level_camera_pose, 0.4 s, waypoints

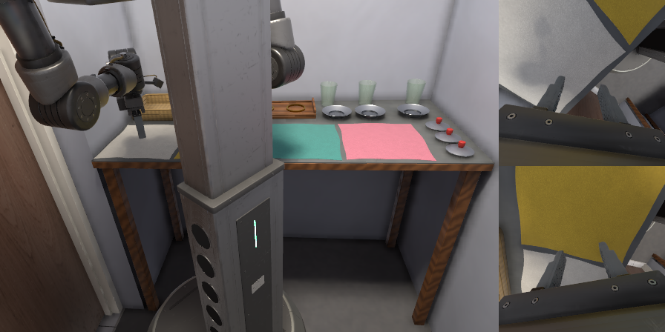R -191 430 1008, 0 100 0, 38 0 -93, 55. L -359 429 941, 0 100 -1, 37 -1 -93, 55. Base. Camera 511, -3 52 85, 100 5 0
R452607502500600500538500407055 L410607485500600499537499407055 B500500500

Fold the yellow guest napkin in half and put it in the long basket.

R453607502500600500538500407055 L411607485500600500537500407055 B500500453
